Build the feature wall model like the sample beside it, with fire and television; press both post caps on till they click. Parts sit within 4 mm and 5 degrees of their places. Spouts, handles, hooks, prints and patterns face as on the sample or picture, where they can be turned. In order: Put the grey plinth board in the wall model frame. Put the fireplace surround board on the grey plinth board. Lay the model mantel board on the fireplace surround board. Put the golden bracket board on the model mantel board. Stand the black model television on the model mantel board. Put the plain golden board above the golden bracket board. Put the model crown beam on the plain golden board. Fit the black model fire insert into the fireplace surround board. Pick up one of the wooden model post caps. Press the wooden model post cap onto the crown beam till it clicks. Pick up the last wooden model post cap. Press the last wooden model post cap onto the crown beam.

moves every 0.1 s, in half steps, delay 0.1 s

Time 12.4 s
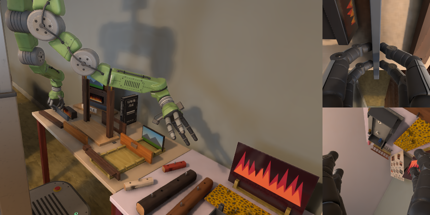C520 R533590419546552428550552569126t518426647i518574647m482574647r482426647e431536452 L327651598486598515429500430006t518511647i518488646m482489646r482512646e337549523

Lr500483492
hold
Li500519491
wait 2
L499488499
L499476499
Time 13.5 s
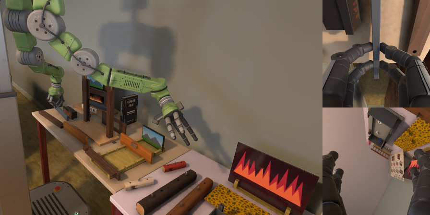C520 R533590419546552428550552569126t518426647i518574647m482574647r482426647e431536452 L327643598486598515429500430006t518510647i518489646m482490646r482512646e337548520

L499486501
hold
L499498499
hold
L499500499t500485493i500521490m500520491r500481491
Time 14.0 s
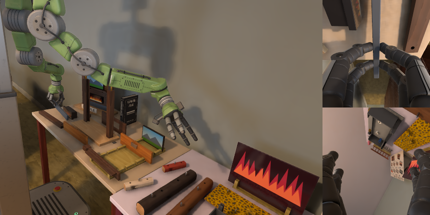C520 R533590420546552428550552569126t518426647i518574647m482574647r482426647e431536452 L327641598486598515429500430006t518510647i518489646m482490646r482511646e337548518

L493506496497500497500t500484493i500523489m500522490r500479490
L489512491495500494500t500484492i500524488m500522489
L486518488492502491500r500479489
L483520488492502488500
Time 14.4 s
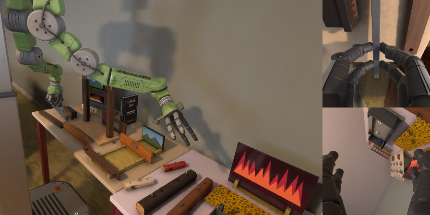C520 R533590419546552428550552569126t518426647i518574647m482574647r482426647e431536452 L325643597488599512429500430005t518510647i518489646m482490646r482511646e337548519

L483520485492502488500
L485518487493502490500
L489516491
L493514496497500497500t500488495i500518492m500517493r500484493
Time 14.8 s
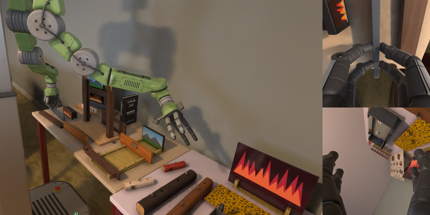C520 R533590419546552428550552569126t518426647i518574647m482574647r482426647e431536452 L322647594496600507428502431005t518510646i518489646m482490646r482511646e336548523

Lt500496498i500506498m500506498r500494498
Lt500501500i500499500m500499500r500501500
Lt500501500i500499500m500499500r500501500
Lt500502500i500499500m500499500r500501500
Lt500502500i500498500m500498500r500502500
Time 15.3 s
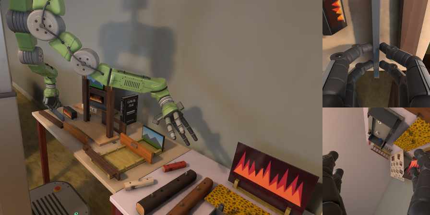C520 R533590419546552428550552569126t518426647i518574647m482574647r482426647e431536452 L322649594496600506428502431010t518512647i518487647m482488647r482513646e336548524

Lt500506500i500495500m500494500r500506500
Lt500508500i500492500m500491500r500509500
Lr500507501
Lr500503501
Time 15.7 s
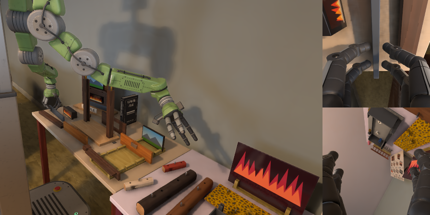C520 R533590419546552428550552569126t518426647i518574647m482574647r482426647e431536452 L322649594496600506428501431022t518519647i518481647m482481647r482520646e336548524

L499500499
hold
L500498497
L507498490499500499500
L516498482497500497500
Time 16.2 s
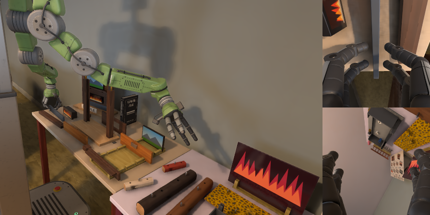C520 R533590419546552428550552569126t518426647i518574647m482574647r482426647e431536452 L322649594496600506428501431027t518521647i518478647m482478647r482521647e336548524

L529498470496498498500
L536498463494498497500
L538498459493498496500
L535496464496498496500
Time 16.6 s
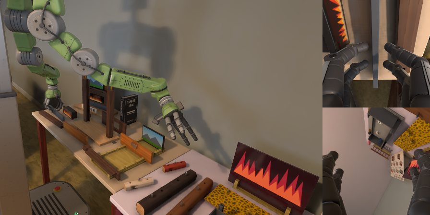C520 R533590419546552428550552569126t518426647i518574647m482574647r482426647e431536452 L330648586498600502429500430027t518521647i518478647m482478647r482521647e337548518

L526498472497498497500
L518500481497498497500
hold
L501500499
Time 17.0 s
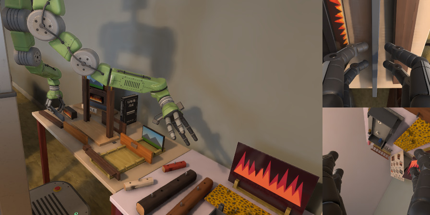C520 R533590419546552428550552569126t518426647i518574647m482574647r482426647e431536452 L334648582500600500430500429027t518521647i518478647m482478647r482521647e337548515

hold
hold
L499504499
L500510500t500497500i500504500m500503500r500496500
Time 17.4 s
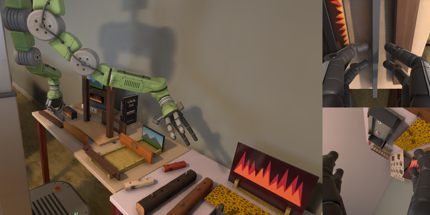C520 R533590419546552428550552569126t518426647i518574647m482574647r482426647e431536452 L334648582500600500429500429027t518521647i518478647m482478647r482521647e337548515

Lt500494500i500506500m500505500r500494500
L499502501i500506500m500505500r500494500
Lt500494500i500506500m500505500r500494500
L499500499t500494500i500506500m500505500r500494500
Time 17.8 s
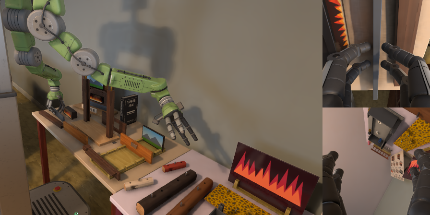C520 R533590419546552428550552569126t518426647i518574647m482574647r482426647e431536452 L334650582500600500429500429016t518516647i518484647m482483647r482516647e337548516

Lt500494500i500506500m500505500r500494500
Lt500494500i500506500m500505500r500493500
Lt500500499i500501499m500506500r500498499
Lt500492496i500513494m500511495r500488494
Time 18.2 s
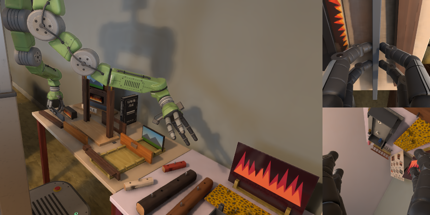C520 R533590419546552428550552569126t518426647i518574647m482574647r482426647e431536452 L334650582500600500429500429008t518511648i518487648m482487647r482511648e337548516

Lt500484492i500524488m500521489r500478488
Lt500478488i500531482m500528483r500469482
Lt500479489i500530483r500470483
hold
Lm500527485
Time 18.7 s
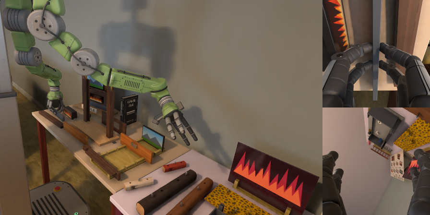C520 R533590419546552428550552569126t518426647i518574647m482574647r482426647e431536452 L334650582500600500429500429005t518510646i518489647m482489646r482510647e337548516

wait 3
L499488499
L499476499
L499466499
L499458501
